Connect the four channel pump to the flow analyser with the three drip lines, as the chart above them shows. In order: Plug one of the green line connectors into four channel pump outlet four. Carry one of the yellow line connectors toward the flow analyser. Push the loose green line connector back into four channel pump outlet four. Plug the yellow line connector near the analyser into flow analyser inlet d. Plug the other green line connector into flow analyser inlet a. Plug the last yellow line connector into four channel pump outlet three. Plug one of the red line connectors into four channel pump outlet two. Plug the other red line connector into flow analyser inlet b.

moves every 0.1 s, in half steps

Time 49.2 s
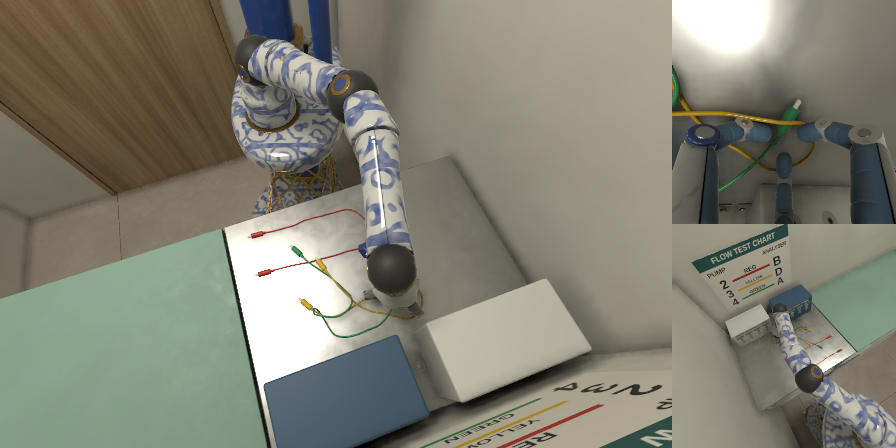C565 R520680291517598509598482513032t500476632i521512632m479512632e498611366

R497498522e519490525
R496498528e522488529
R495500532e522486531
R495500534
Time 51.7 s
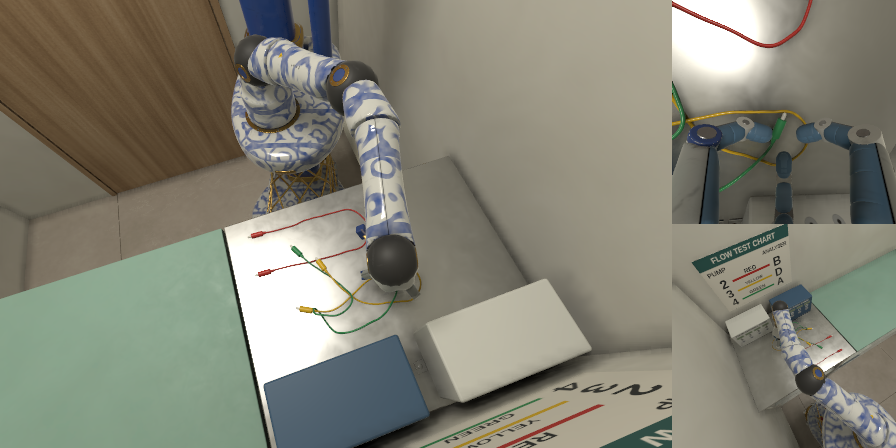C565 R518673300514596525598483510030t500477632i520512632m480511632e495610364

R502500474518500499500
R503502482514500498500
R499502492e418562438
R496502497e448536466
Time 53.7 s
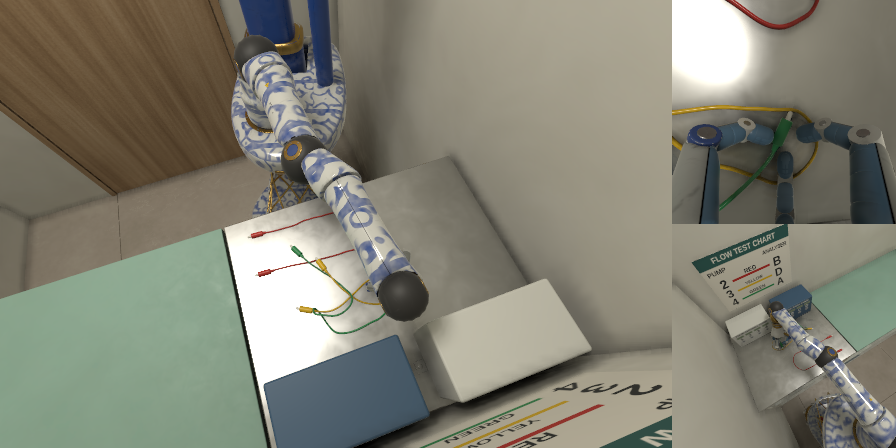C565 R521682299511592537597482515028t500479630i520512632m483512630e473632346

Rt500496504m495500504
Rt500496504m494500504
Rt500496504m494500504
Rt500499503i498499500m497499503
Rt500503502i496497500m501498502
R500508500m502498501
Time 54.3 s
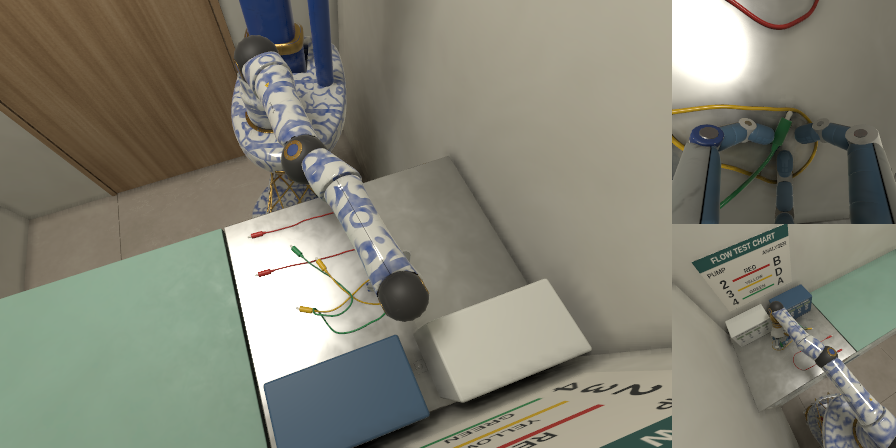C565 R521682299511592537597482515023t500481631i517510632m484511631e474632346

Rt500503501i496497500m502497501
Rt500502501i496498500m502497501
R502506500t500502501i496498500m502498501
Rt500502502i496498500m502498502
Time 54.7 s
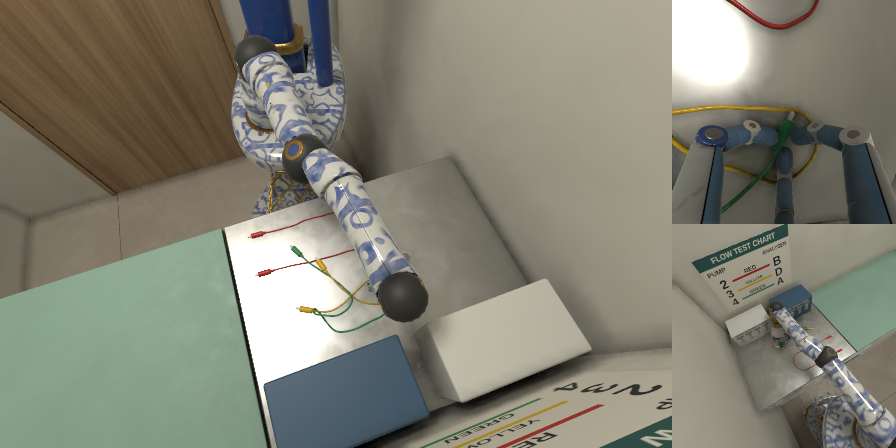C565 R521682299511592537597482515015t500484631i513508633m487508631e474632346

Rt500497502i500499500m502498502
Rt500499501i499498499m499499501
Rt500502499i495496496m503497498
R500508500t500505498i491494494m505496496
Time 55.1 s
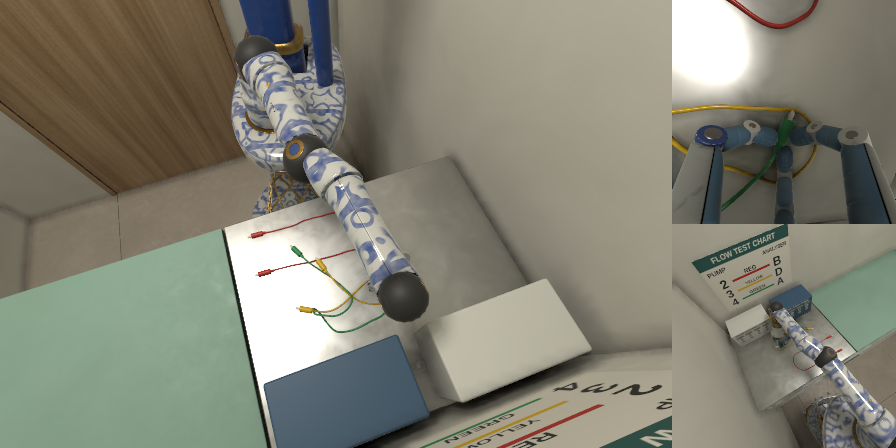C565 R521682299511592537597482515013t500484631i512508633m489507631e474631346

Rt500506497i490494493m507495495
Rt500506498
hold
hold
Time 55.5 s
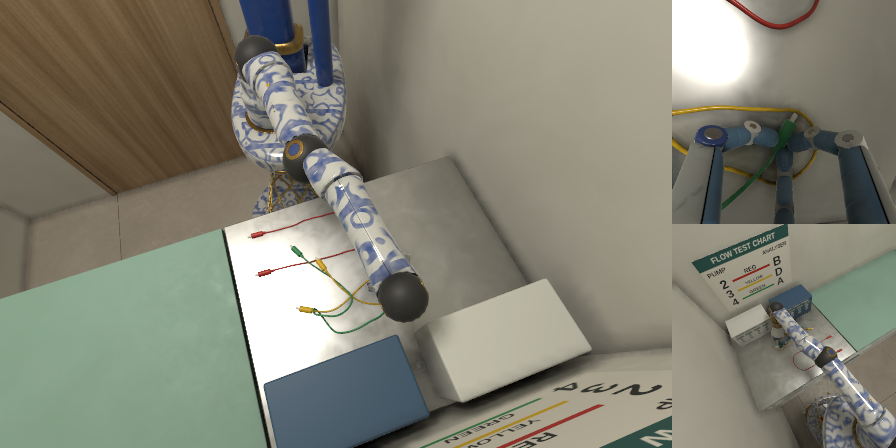C565 R521682299511592537597482515009t500485630i506509631m491506630e474632346

R502494500t500507497i494491494m507495495
R502486498500502500500t500510495i491489491m511493492e528478514
R504476499500512500500t500510495i492490492m509494493e564452535
R508468503500526502500t500510495i494491494m508495494
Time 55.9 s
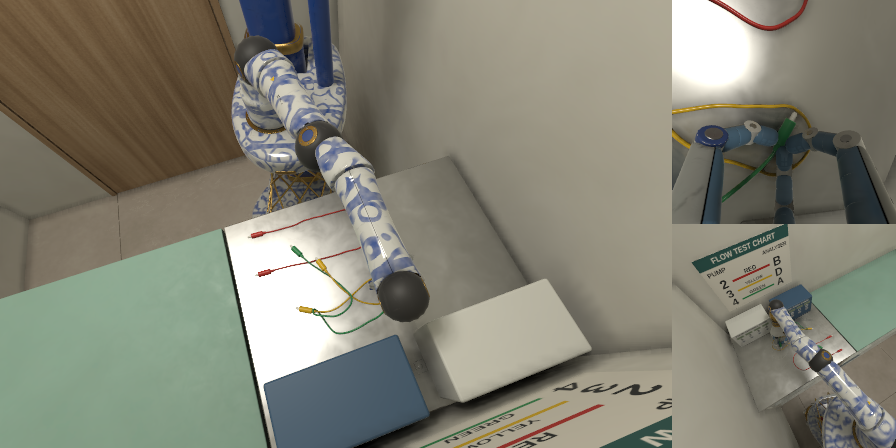C565 R522678299514592537598482508008t500484632i505509630m492505630e481627350

R511468506499540506500t500511494i493490493m510494493
R514474502499554508500t500512493i491489491m511493491
R518478505501564508500t500513492i490488490m512492490
R521482505503568508500m513492490e540468544
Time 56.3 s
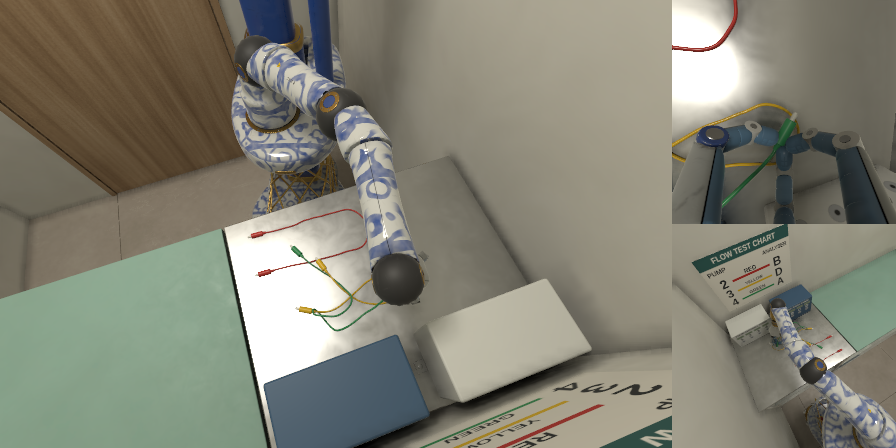C565 R525673299523593530593488466007t500485632i504509630m492505631e492616359

R525486506503568508500e538476542
R527488506503568508500e536476544
R529490506505570507500e532480541
R533492507505570507500e532486541
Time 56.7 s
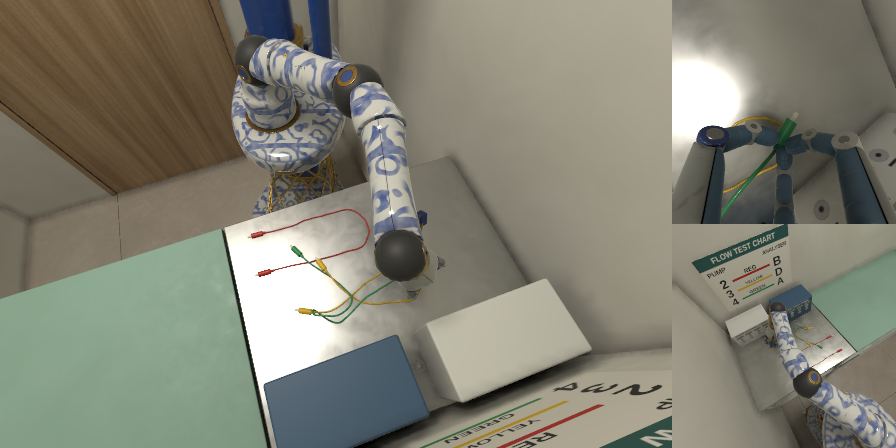C565 R532671300531593518563495423007t500485632i503509630m492505631e500611368

R539494508505570505500e532488541
R545494511506566503500e529488538
R551496511506554503500e523496534
R551498511504538503500e519502523
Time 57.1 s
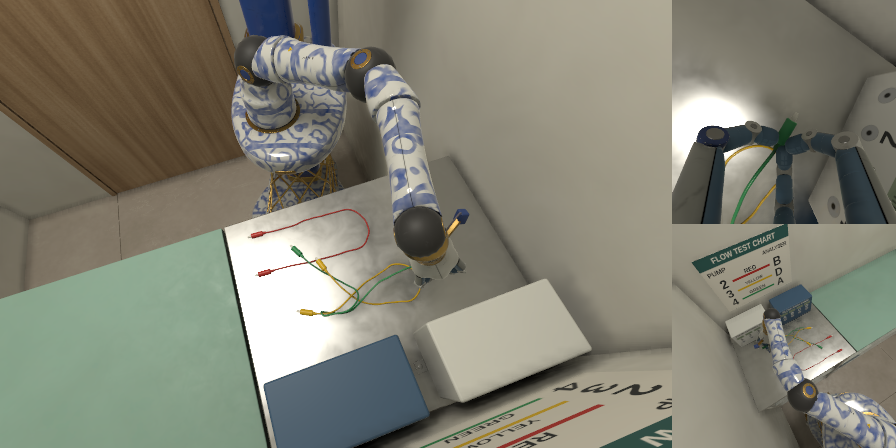C565 R542670302533594508524500403007t500485632i503509630m492505631e506609377

R541500510502520500500e512504516
R527500510
Rt500512493i493489492m511493491
R504498503t500510495i495490494m509494493
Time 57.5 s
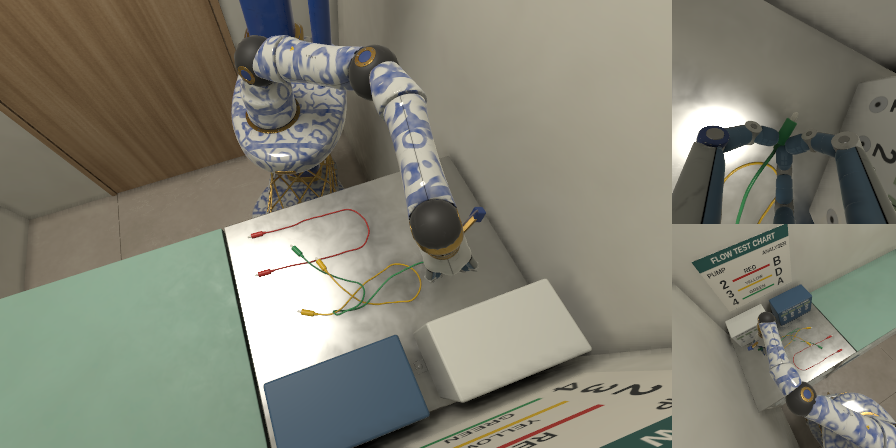C565 R547670303534594506518500402007t500485632i503509631m492505631e507610379

hold
hold
Rt500511494
hold
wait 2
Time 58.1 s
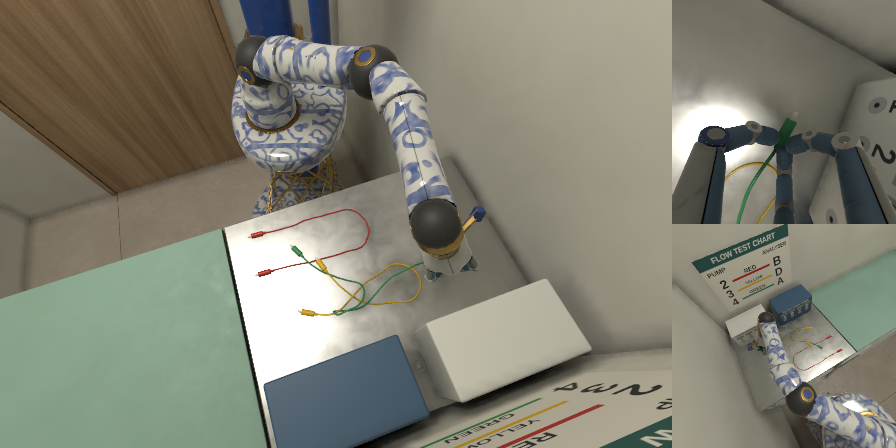C565 R547670303534594507518500402007t500485633i503509631m492505631e507610379

hold
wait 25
R512496504500504500500
R521494505500510500500
R520488503503526496500
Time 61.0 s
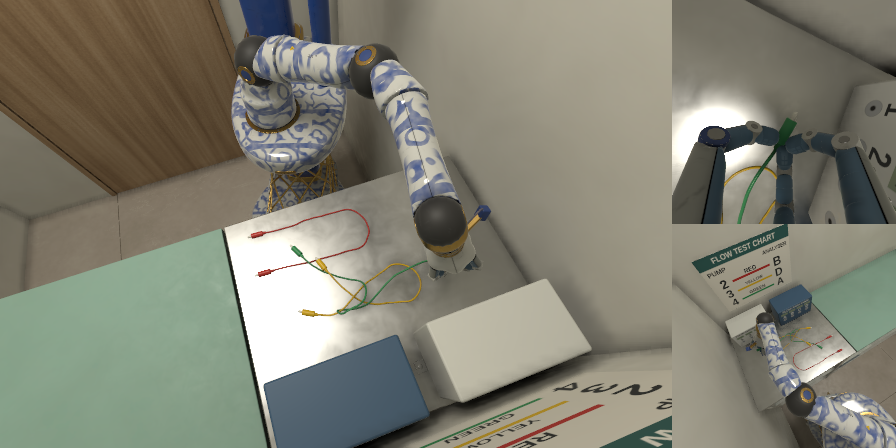C565 R550669304534594505515500401007t500485633i503509631m492505631e508609380

R510484497503546494500
R495484491501560492500t500511493i493489492m510493492e520486543
R482488485501568490500t500512492i492488491m512493490e519486547
R470494482501570490500t500514491i491488489m513492489e518488545
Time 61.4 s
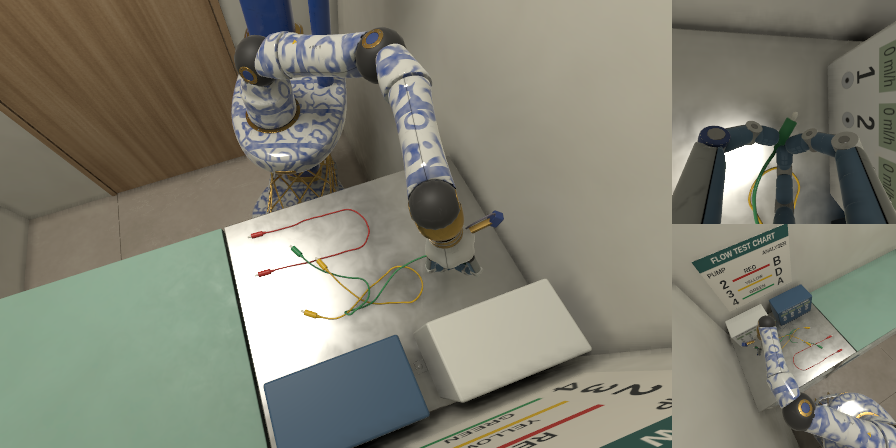C565 R549666302539592491473503404007t500485633i503509631m492505632e511606388

R465498477499572492500i490487489m514491488e518494543
R461504474497572492500e518502541
R458508472495570491500e519512537
R456516467495570493500e518522529
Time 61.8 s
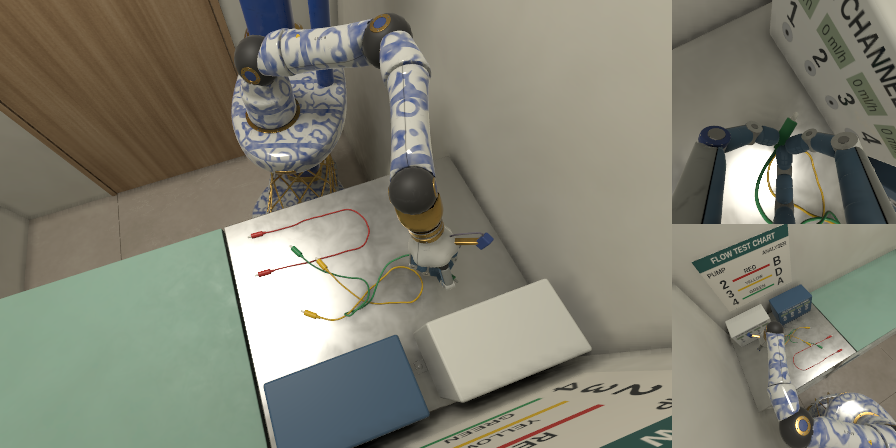C565 R541667296535588470427506431007t500486633i503509631m492505632e515606396

R455522461495568495500e518532519
R460526458494552497500
R468528457496536497500
R481522465498518500500
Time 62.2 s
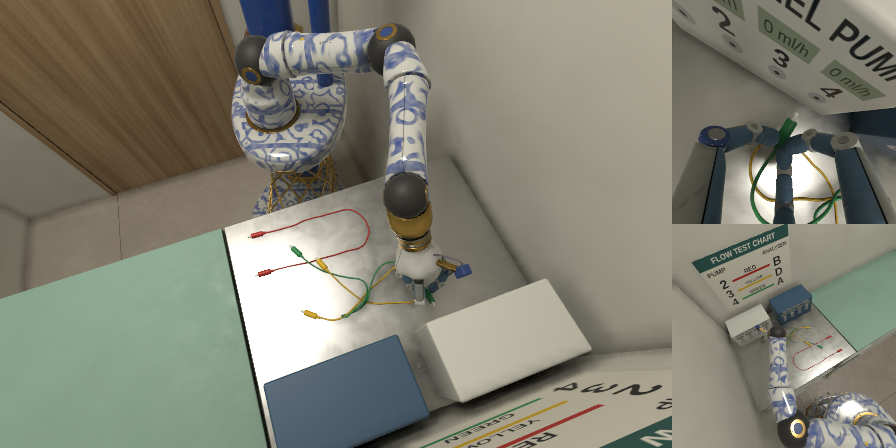C565 R532672286523586455406507465006t500485633i503509631m492505632e517612396

R496514475t500513492i492488490m512492490
R500504488t500512493i493489492m511493491
R501500496498500500500t500511494i494489493m510494492
hold
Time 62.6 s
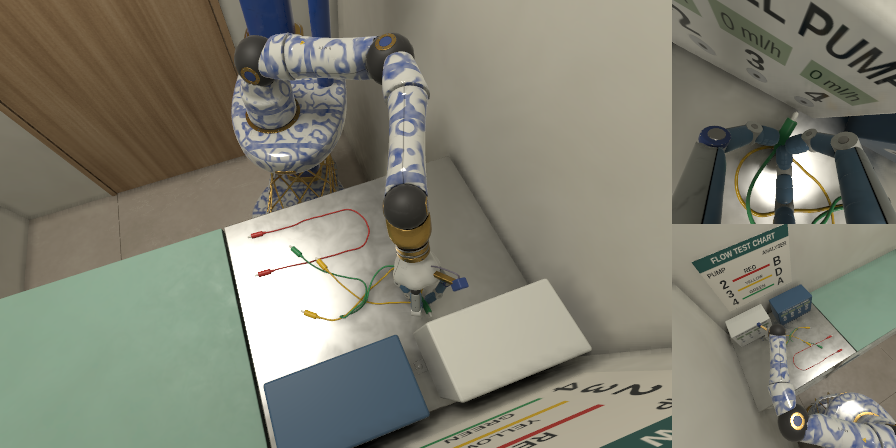C565 R531674283522586454406507467007t500486633i503509631m492505632e516614393

hold
hold
hold
hold
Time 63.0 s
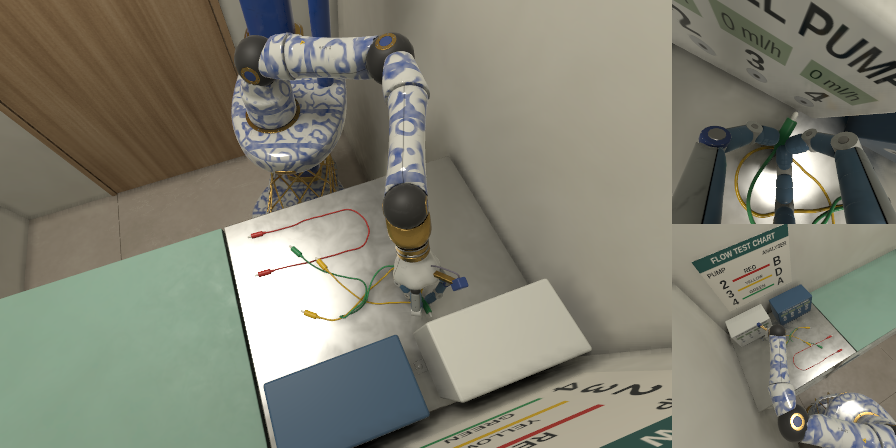C565 R531674283522586454406506467007t500486633i503509631m492505632e517614393

R500502500496500499500
R500502498494500499500
R501502494492500499500
R501502492492500497500
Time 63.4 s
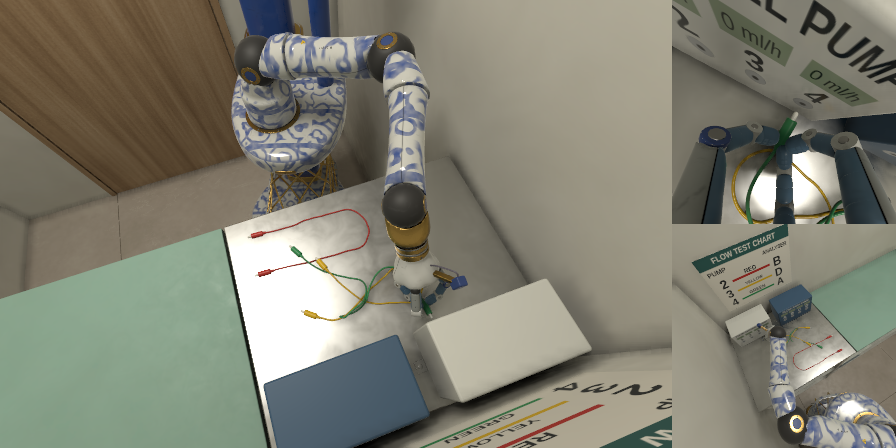C565 R531674282523584450406506467007t500486633i503509631m492505632e517615395

R503500490
R504498488
R502496488
R501496492
